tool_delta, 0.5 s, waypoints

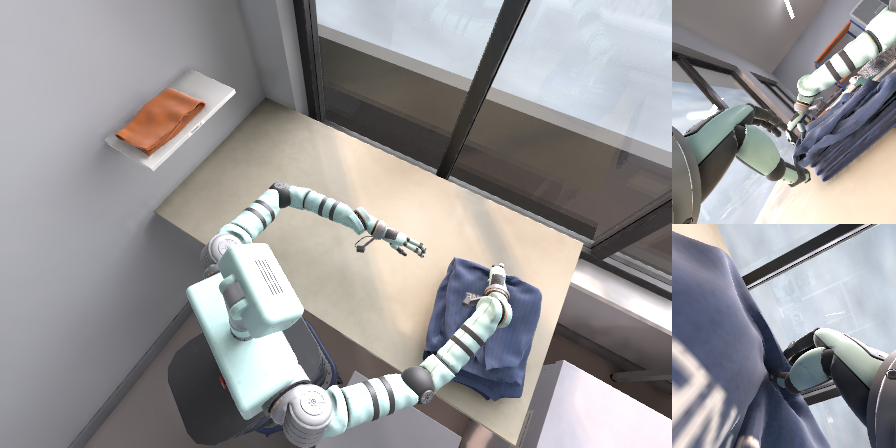R 484 1059 349, 42 86 30, 21 -42 88, 3, tips 13 32 103, 18 47 105, 3 48 105. L 214 1014 409, 67 67 -33, -60 74 30, 61, tips 12 -2 104, 18 -76 105, 3 -76 105. Base. Camera 1151, -3 89 46, 100 3 0

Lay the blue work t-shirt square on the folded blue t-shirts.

R502498504500500500520t500490501i500510500m500508500 L500500500500500500501t500500500i500500500m500500500
